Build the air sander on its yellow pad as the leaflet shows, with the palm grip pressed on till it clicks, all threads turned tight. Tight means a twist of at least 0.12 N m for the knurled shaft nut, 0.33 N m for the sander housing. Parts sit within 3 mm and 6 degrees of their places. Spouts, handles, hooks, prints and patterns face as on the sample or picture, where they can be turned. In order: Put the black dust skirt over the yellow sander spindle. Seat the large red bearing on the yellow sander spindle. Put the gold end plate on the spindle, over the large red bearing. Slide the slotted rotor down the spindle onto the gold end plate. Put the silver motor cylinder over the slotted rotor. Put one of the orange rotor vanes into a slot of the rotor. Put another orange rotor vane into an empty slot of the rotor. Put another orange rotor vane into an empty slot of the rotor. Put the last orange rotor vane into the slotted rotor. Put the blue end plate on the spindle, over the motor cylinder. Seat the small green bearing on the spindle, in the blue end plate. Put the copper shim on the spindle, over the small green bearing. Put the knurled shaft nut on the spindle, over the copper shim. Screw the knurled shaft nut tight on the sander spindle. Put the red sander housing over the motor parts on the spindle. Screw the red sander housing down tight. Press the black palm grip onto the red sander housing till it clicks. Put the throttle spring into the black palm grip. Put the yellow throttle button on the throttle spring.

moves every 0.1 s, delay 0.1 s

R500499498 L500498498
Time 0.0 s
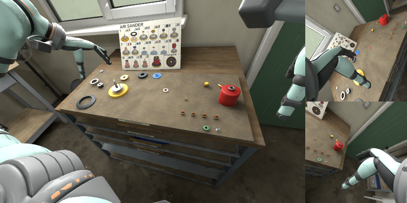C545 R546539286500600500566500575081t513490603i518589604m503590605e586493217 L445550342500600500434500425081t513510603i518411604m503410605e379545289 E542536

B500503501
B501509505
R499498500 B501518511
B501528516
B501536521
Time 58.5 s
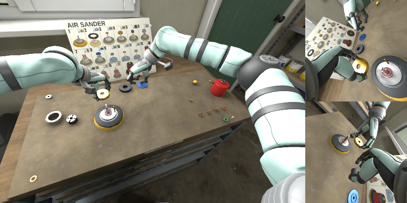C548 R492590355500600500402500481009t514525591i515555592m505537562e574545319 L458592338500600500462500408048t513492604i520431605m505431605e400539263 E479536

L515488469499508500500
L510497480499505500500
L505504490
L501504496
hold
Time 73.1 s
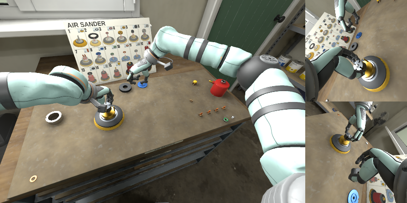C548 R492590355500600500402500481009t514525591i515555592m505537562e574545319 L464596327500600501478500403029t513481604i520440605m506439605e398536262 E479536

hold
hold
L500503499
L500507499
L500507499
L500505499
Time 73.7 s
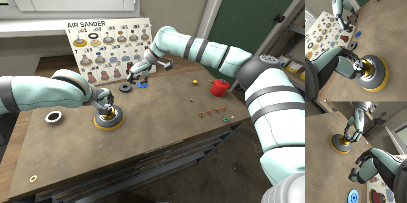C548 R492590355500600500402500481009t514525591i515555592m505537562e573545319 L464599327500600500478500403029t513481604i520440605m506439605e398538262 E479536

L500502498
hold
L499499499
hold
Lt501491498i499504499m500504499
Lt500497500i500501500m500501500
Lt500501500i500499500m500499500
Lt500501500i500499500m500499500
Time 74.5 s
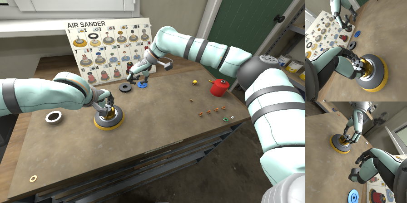C548 R491590355500600500402500481009t514525591i515555592m505537562e573545319 L463600327500600501478500403031t513482604i520439605m506438605e398539262 E479536

Lt500502500i500498500m500498500
Lt500502500i500498500m500498500
Lt500504500i500496500m500496500
Lt500504500m500497500
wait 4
L500492499t500505500i500495500m500495500
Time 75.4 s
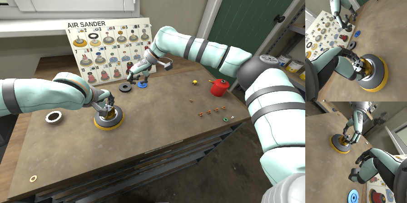C548 R492590355500600500402500481009t514525591i515555592m505537562e573545319 L463600327500600501478500403041t513488604i520434605m506434605e398539262 E479536

L499485498500499500500t500511500i500489500m500489500
L491482497500494500500t500511500i500488500m500489500
L481483496500487500500t500508500
L468486494500479500500
L458490493499472500500e491484487
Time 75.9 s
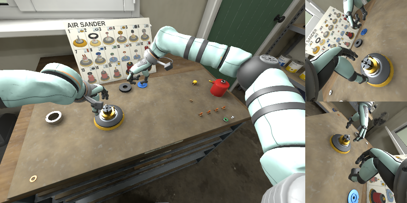C548 R492590355500600500402500481009t514525591i515555592m505537562e573545319 L457593326500600501492501400064t513499605i521422605m506422605e397534260 E479536

L456493493500468500500
L458496493500466500500
L460499493500466500500
L459500493500466501500
L458502493499466501500
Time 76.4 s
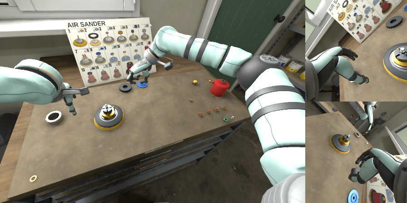C548 R492590355500600500402500481009t514525591i515555592m505537562e574545319 L434591323501600501551500414066t513500604i520421605m506422605e392527253 E479536

L457504493499466501500
L457508492500469501500
L461512493500474501500
L474513495500483500500
L489512497500491500500
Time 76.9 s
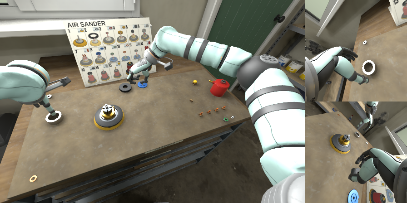C548 R492590355500600500402500481009t514525591i515555592m505537562e574545319 L412596319500600500589500455066t513500604i520421605m506422605e391525251 E479536

L497506499
hold
hold
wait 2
L500499499
hold
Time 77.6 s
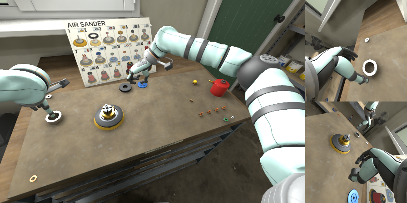C548 R492590355500600500402500481009t514525591i515555592m505537562e574545319 L410599319500600500591500459066t513500604i520421605m506422605e392527252 E479536

hold
hold
L502505502
L504512506
L504517506
L503520504
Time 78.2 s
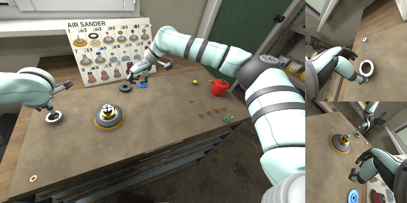C548 R492590355500600500402500481009t514525591i515555592m505537562e574545319 L412603321500600500591500459066t513500604i520421605m506422605e393529254 E479536

L501518501
L500513499
L500506498
hold
hold
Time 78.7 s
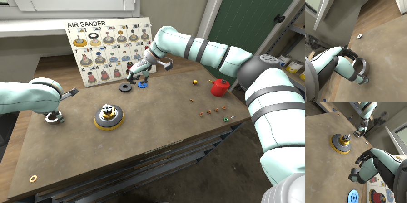C548 R492590355500600500402500481009t514525591i515555592m505537562e574545319 L412611322500600500591500459066t513500604i520421605m506422605e394534257 E479536

Lt500497500i500504500m500503500
Lt500492500i500509500m500509500
Lt500488500i500513500m500512500
Lt500489500i500506500m500507500
Lt500501500m499500500
Lt500496500i499502500m499502500
Lt500490499i499505500m500505499
Lt500486499i499507500m500507499
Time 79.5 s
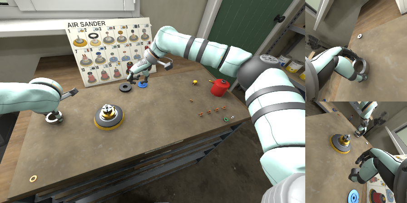C548 R492590355500600500402500481009t514525591i515555592m505537562e574545319 L412611322500600500591500459049t513492604i520431605m505430605e394534257 E479536

hold
Lt500486499i499508500m500508499
Li499508499
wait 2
L501494499500502500500
L501487499500506500500
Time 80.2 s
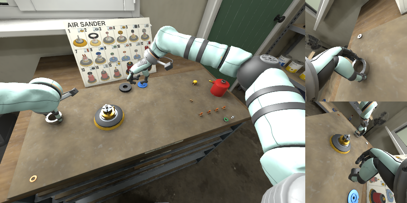C548 R492590355500600500402500481009t514525591i515555592m505537562e574545319 L412611322500600500591500458048t512492605i520432605m505431605e394534257 E479536

L505481499500515500500
L510477499500524500500
L514477500500530500500e489494485
L517480500500533500500e489496485
L518483501500534500500e489501486
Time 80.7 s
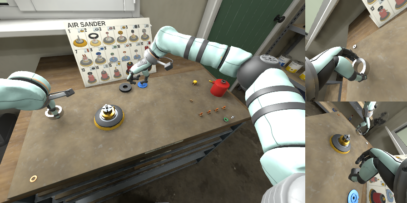C548 R492590355500600500402500481009t514525591i515555592m505537562e574545319 L417601322500600500567500426048t512492605i520432605m505431605e389531251 E479536

L518486501500533499500e490502487
L518487501500533499500
L518488500501534500500
L517489500501534499500
L517490501500534499500
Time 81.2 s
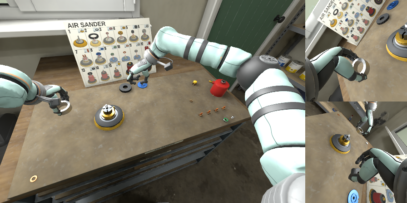C548 R492591355500600500402500481009t514525591i515555592m505537562e574545319 L427595323499600500508500400048t512492605i520432605m505431605e384531244 E479536

L518490501500533499500
L518491501500533499500
L518491501500534500500
L518492501500534500500
L519492500500534499500
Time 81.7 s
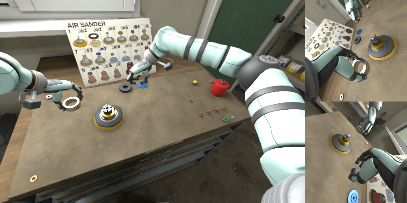C548 R492591355500600500402500481009t514525591i515555592m505537562e574545319 L436590324499600500447500415048t512492605i520432605m505431605e383534244 E479536

L519492500500533499500
L519493501500533500500
L519493501500534500500
L520493500500534500500
L521494500500534500500
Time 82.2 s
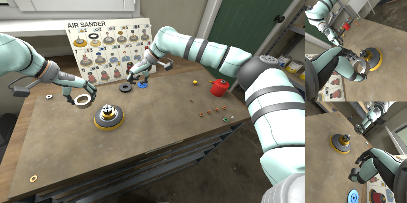C548 R492591355500600500402500481009t514525591i515555592m505537562e574545319 L447587325500600499406500465048t512492605i520432605m505431605e389542254 E479536

L523494501500533500500t502485498
L524494501501533500500e536510530
L525497501501533500500e541516529
L525501500500530501500e544518527
L518507500500522501500e535514518
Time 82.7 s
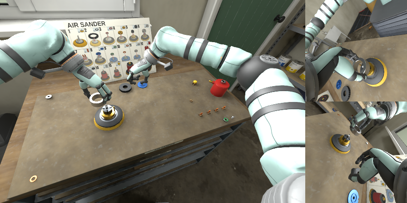C548 R492590355500600500402500481009t514525591i515555592m505537562e574545319 L460586326501600500404501528048t513492604i520432605m505431605e406548268 E479536

L509513499500513501500
L503514498500506500500
L500511498
L499506498t500485499
L499500498501500501500
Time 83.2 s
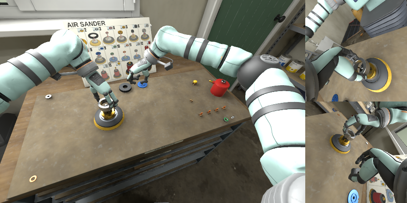C548 R492590354500600500402500481009t514525591i515555592m505537562e574545319 L464592327500600499411501545048t513492604i520432605m505431605e416554273 E479536

L500498498
hold
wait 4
L500499498
L500501498500501499500
L499503498
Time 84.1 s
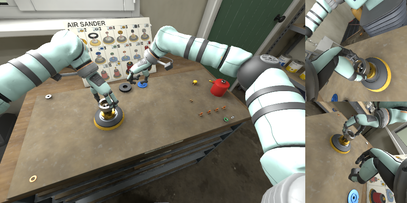C548 R492590354500600500402500481009t514525591i515555592m505537562e574545319 L464593327499600500411500545048t513492605i520432605m505431605e416555273 E479536

L499504498
L500504498
L500503498
hold
L500499498
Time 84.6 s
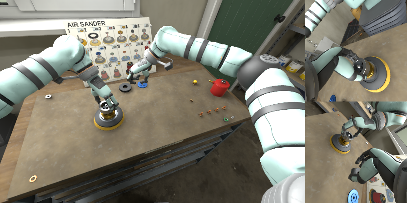C548 R492590354500600500402500481009t514525591i515555592m505537562e574545319 L464596327500600500411501546048t513492605i520432605m505431605e416557273 E479536

hold
hold
L499502498
L499507498
L500507498
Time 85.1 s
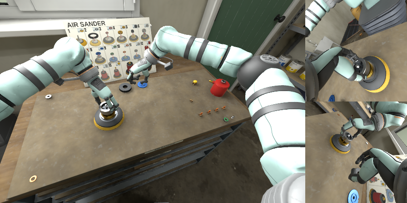C548 R492590355500600500402500481009t514525591i515555592m505537562e574545319 L464598326500600500411501546048t513492605i520432605m505431605e416557273 E479536

L500505498
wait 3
Lt500493500i500504500m500504500
Lt501500500i500501500m500501500
Lt500501500i500499500m500499500
Lt500501500i500498500m500498500
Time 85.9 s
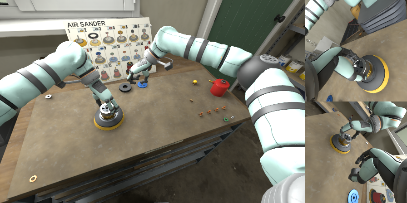C548 R492590355500600500402500481009t514525591i515555592m505537562e573545319 L464600326500600500411500546050t512494605i520431605m505430606e416559273 E479536

Lt500501500i500497500m500498500
Lt500502500i500497500m500497500
Lt500505500i500494500m500494500
Lt500504500
Lt500502500
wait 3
Rt500499501i499501502
Rt500494507i498508508
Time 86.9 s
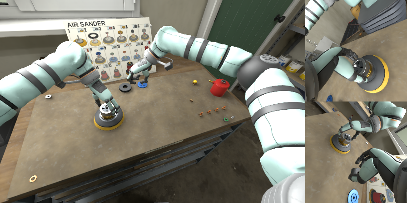C548 R492590355500600500402500481009t514525591i515555592m505537562e574545319 L464600326500600500411500546062t512498605i520424605m505423606e416559273 E479536

Rt500482513i498520513
Rt500472512i499527510
Rt499472505i500523503
Ri501513498
Rt499492498
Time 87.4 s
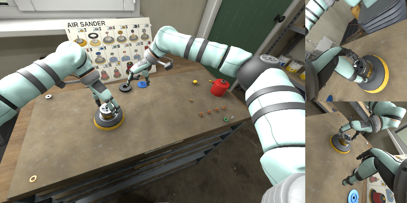C548 R492590355500600500402500481055t514494605i512586605m505537562e574545319 L464600326500600500411500546062t512498605i520424605m505423606e416559273 E479536

hold
hold
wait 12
R506498497500502500500t500510501i500495500 L499492498
R513497495500505500500t500515501i500489500 L498484499501499500500
R525496492500510501500t500514501i500490500 L494477501501493500500
